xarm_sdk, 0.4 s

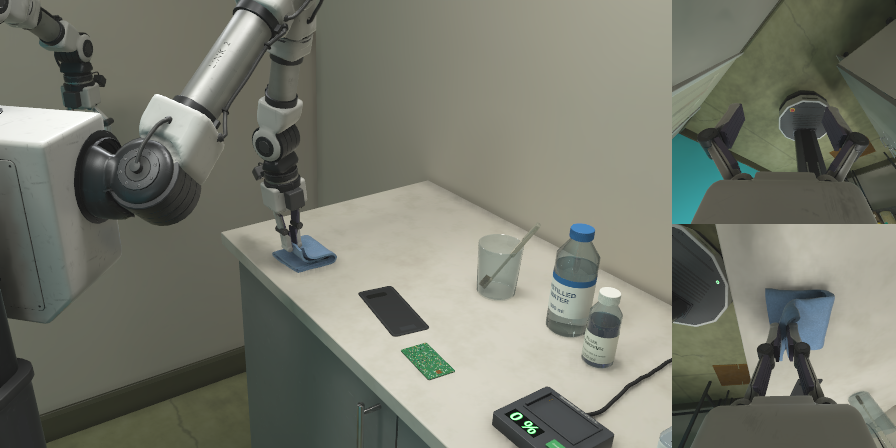R 436 -329 48, 9 -8 -99, 76 -64 12, 8. L 680 248 132, 0 0 -100, 0 -100 0, 96. Camera -740 -697 679, 88 21 -43, 23 -97 0
right.set_servo_cartesian([436.4, -328.5, 48.4, 173.2, 0.0, 49.6])
right.set_gripper_position(72)
left.set_servo_cartesian([680.0, 248.1, 131.5, -179.9, 0.0, 0.1])
left.set_gripper_position(850)

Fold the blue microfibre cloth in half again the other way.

right.set_servo_cartesian([434.3, -326.9, 37.7, 173.3, 0.0, 49.6])
right.set_gripper_position(126)
left.set_servo_cartesian([680.2, 248.1, 131.3, -179.9, -0.1, 0.1])
